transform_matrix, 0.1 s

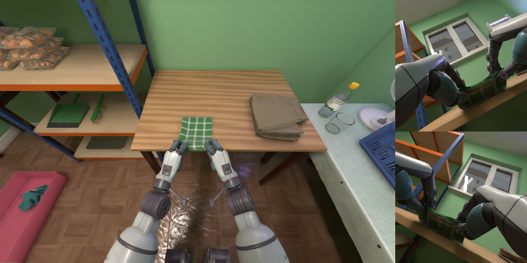R 527 -49 820, 85 34 -40, 39 11 91, 0, tips 22 45 153, 29 65 155, 6 65 154. L 528 67 819, 88 -25 -41, -40 10 -91, 0, tips 22 -45 154, 31 -65 155, 4 -62 155. Base. Head 0 54. Camera 209 0 1381, 58 0 -81, 0 -100 0
right matrix: -0.361 0.389 0.848 0.527 0.932 0.115 0.344 -0.049 0.036 0.914 -0.404 0.820; gripper: 0.000; thumb: 0.022 0.045 0.153; index: 0.029 0.065 0.155; middle: 0.006 0.065 0.154
left matrix: -0.267 -0.397 0.878 0.528 -0.963 0.096 -0.250 0.067 0.015 -0.913 -0.408 0.819; gripper: 0.000; thumb: 0.022 -0.045 0.154; index: 0.031 -0.065 0.155; middle: 0.004 -0.062 0.155
base: 0.000 0.000 0.000
head: 0.001 0.948

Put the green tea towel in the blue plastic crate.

right matrix: -0.358 0.444 0.821 0.537 0.932 0.115 0.344 -0.050 0.058 0.889 -0.455 0.849; thumb: 0.026 0.082 0.137; index: 0.029 0.038 0.142; middle: 0.007 0.053 0.148
left matrix: -0.274 -0.451 0.849 0.538 -0.961 0.100 -0.258 0.068 0.032 -0.887 -0.461 0.848; thumb: 0.026 -0.084 0.136; index: 0.028 -0.041 0.143; middle: 0.007 -0.048 0.148
